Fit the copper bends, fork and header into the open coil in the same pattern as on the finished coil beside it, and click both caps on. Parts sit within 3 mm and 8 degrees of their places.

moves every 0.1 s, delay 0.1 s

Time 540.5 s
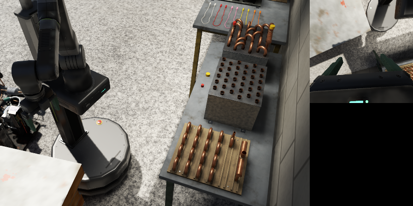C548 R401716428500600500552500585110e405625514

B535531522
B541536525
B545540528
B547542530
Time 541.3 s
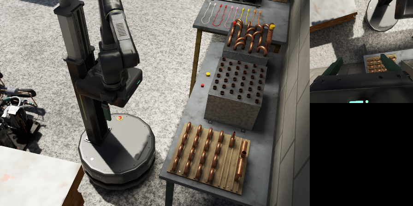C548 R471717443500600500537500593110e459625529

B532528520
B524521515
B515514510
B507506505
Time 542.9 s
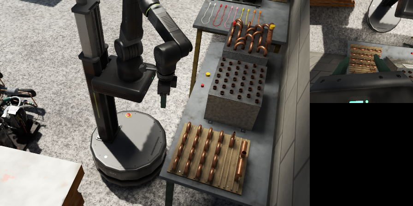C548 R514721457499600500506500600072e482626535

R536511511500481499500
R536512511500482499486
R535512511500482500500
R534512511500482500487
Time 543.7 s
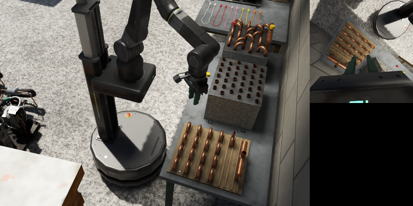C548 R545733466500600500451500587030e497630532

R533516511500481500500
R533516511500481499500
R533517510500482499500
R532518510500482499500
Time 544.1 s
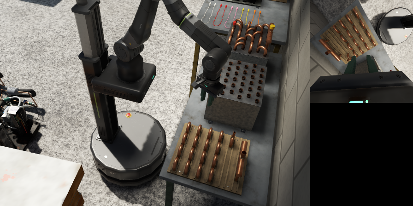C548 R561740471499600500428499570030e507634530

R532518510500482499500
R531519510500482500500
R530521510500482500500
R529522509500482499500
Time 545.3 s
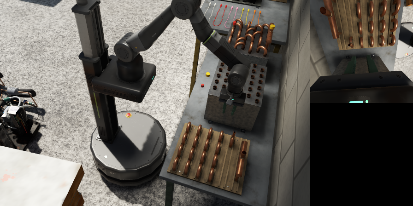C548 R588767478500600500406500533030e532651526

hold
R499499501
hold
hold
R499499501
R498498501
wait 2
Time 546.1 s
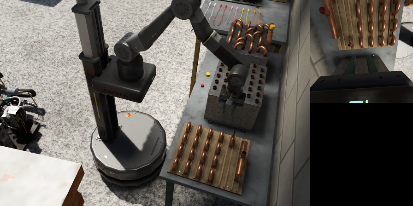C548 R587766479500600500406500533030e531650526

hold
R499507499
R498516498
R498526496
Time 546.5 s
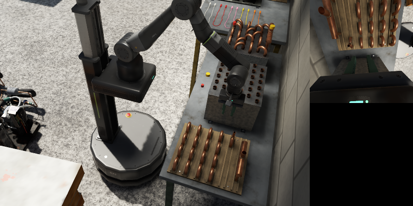C548 R587770478500600500406500533030e533652525

R497534495
R497539495500501500500
R498538497
R499532499
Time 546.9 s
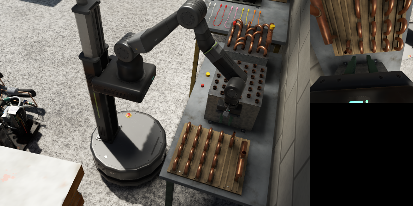C548 R586786476500600500406500534030e539661520

R499525500
R499516501
R499510501
R499504501
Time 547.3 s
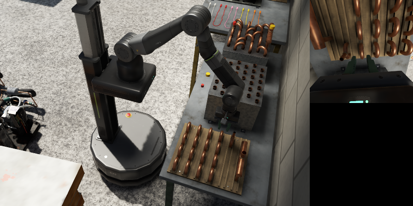C548 R586795476500600500406500534030e543666518

hold
hold
R499505501
R499511501
R500518501
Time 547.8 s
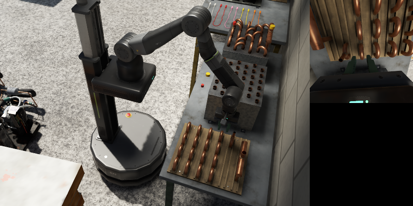C548 R586797476500600500406500534030e544668517

R500522501
R499522501
R499516500
R499511500
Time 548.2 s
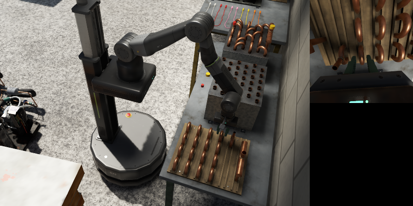C548 R586805476500600500406500534030e547673516

R500506501
R500503501
hold
hold
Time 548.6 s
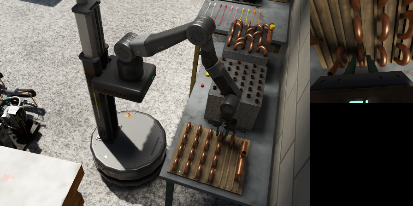C548 R586809476500600500406500534030e548675515

R499498500500500500470
hold
hold
hold
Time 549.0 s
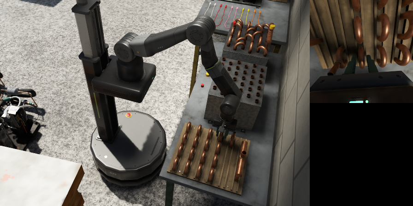C548 R586809476500600500406500534030e548675515

hold
hold
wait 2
R499493501
R499486501
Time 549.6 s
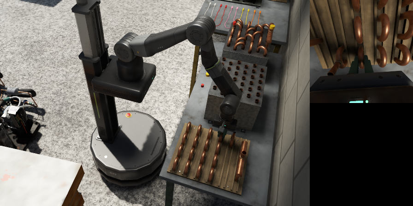C548 R586808476500600500406500534014e548674515

R500474501
R501464502500499500500
R502454504500498500500
R503448507500496500500
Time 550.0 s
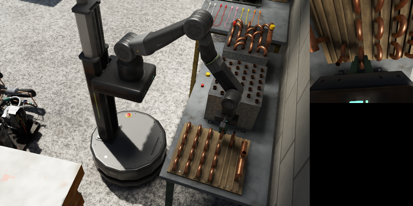C548 R586796476500600500406500533014e542665519

R505445510500491500500
R508446513500487500500
R512448517500485500500
R514451522501485500500
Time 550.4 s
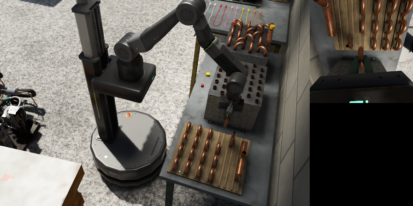C548 R590772481500600500402500518014e534652527

R517454526501485500500
R520458530500485500500
R522462533500485500500
R524467537500485500500
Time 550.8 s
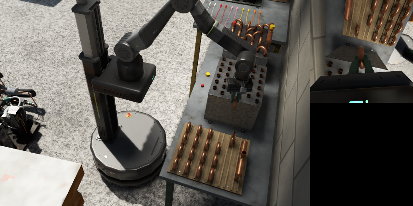C548 R598753493500600500400500495014e530646537

R526473540500485500500
R528478542500485500500
R530483543500485500500
R530487544501486500500
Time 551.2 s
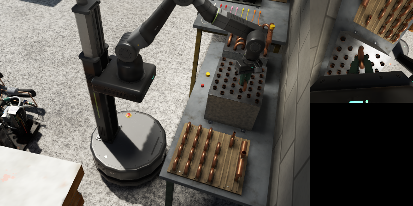C548 R610741511500600500404500472014e533646546

R530492545501486499500
R530496545500485499500
R530499545500485500500
R530504545500485500500
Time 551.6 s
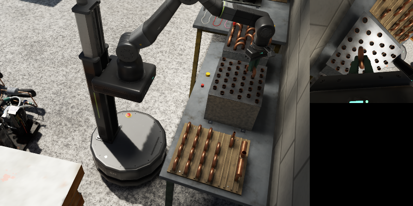C548 R623739531500600500413500451014e540651555

R530508545501487500500
R529511544501489499500
R528517541500493499500
R525521537
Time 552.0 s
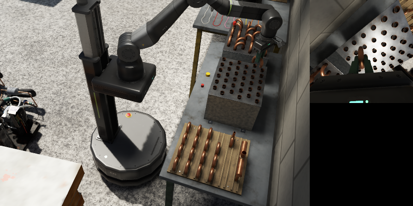C548 R637743551500600500424500436014e549661564

R517522526
R509521514
R503516505
R500510501
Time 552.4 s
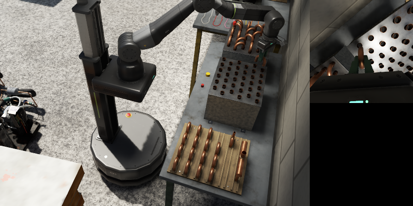C548 R643752561500600500424499435014e554668568

R498504500
hold
hold
R499499499
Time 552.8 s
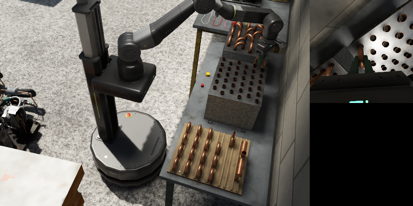C548 R644755561500600500424500435014e555669569

hold
hold
R498499499
R498499498
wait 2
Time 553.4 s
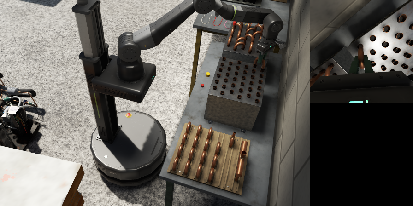C548 R644755561500600500424500435014e555669569

hold
R500503499
R501508498
R500510499
R499510499
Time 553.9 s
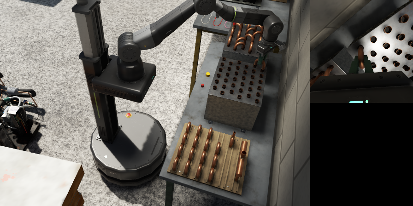C548 R644758561500600500424500435014e556670568

R498509500
R499509498
R499505498
hold
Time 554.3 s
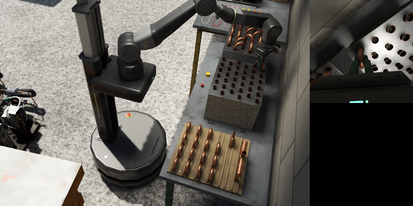C548 R644761561500600500424500435014e557672568

hold
R499502499500500500516
hold
hold
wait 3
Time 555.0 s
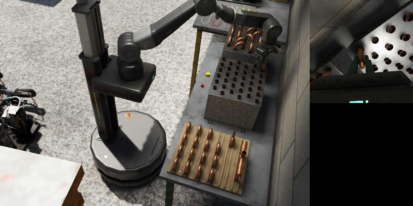C548 R644762561500600500424500435030e557672568

R498498499
hold
hold
hold
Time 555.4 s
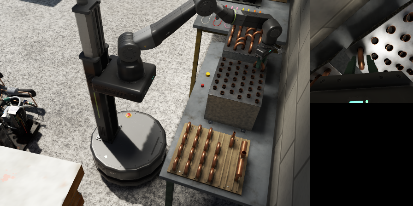C548 R644762560500600500424500435030e557672568

hold
hold
R499499500
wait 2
R498499500
hold
R499498500
R499493500
R499487499
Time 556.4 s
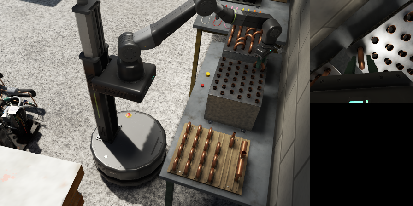C548 R644762561500600500424500435030e557672568

R498479499
R496474497
R489474489
R479478478500501500500
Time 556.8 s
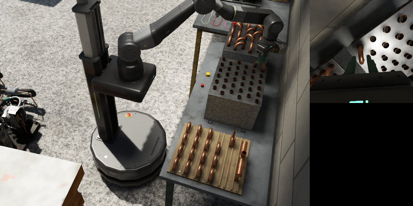C548 R643752560500600500424500435030e553666567

R471483468500506500500
R466488463500510500500
R464493461500513500500
R463497461500515500500
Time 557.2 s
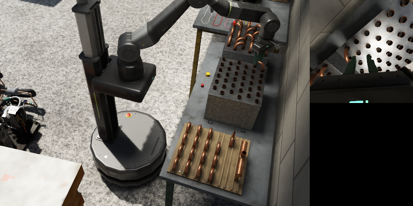C548 R631746546500600500417500444030e543654560

R463500461500516500500
R463502461500516501500
R463505461500516501500
R463507461499515500500
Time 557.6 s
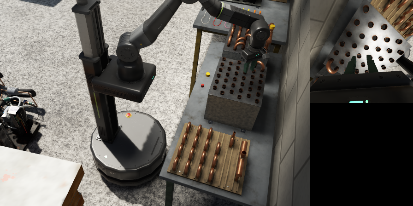C548 R617747530500600500407500462030e536648553

R464508461499515500500
R464510462500516500500
R465514463500516500500
R465516464500515501500
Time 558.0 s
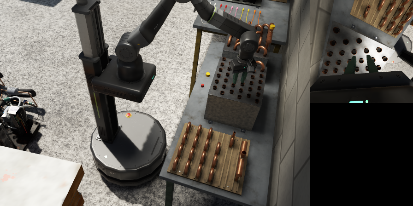C548 R599752511501600500401501489030e528643543

R466519464500515501500
R467523465499516500500
R468527467499516500500
R470530470500515500500
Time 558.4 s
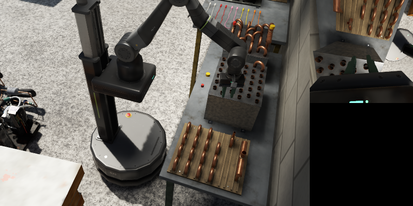C548 R585761495500600500401500513030e526644534

R474535473500514500500
R478540477499513500500
R483544483499508500500
R488544488500503500500
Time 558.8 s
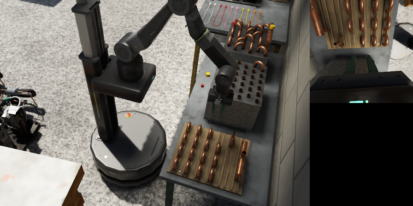C548 R575775484500600500405500531030e529648527

R493537494
R496528498
R498518501
R500510501
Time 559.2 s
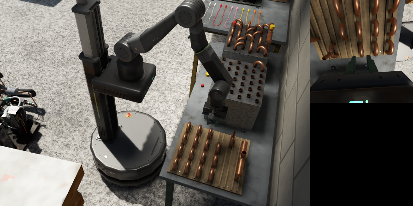C548 R572793481500600501406500534030e537659519

R500504501
hold
hold
hold
hold
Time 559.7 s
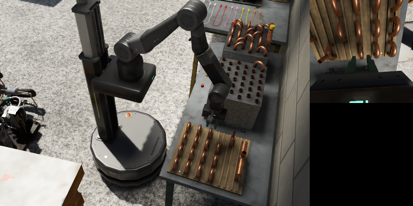C548 R572795481500600500406500534030e538659519

hold
R500499501
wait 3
R500508501
R500518501
R500525501
R500525501
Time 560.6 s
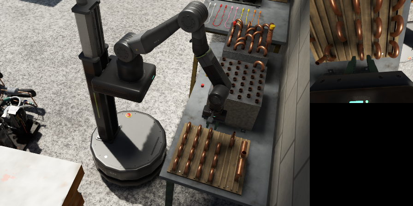C548 R573800481500600500406500534030e541664517

R499519501
R499512500
hold
R499501501
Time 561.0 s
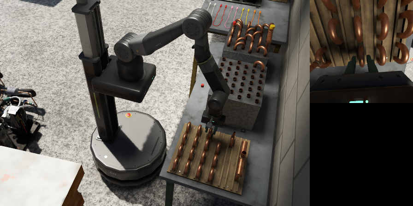C548 R573808481500600500406500534030e544669516

R499499501500500500470
hold
hold
hold
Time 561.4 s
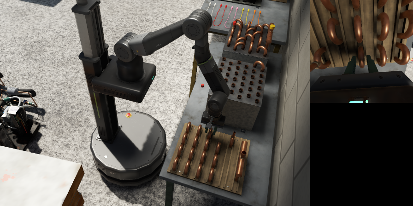C548 R572808481500600500406500534014e544669516

hold
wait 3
R500493501
R500486501
R499475501
